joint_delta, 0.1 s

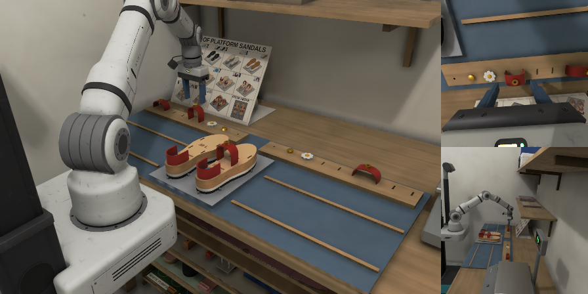R joints -25 51 71 0 58 28, 664 285 872, 0 0 -100, 4 100 0, 67. Torso joints 465. Base. Camera -320 -633 1390, 68 56 -48, 62 -78 -3

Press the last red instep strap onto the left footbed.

R500500501501497499500
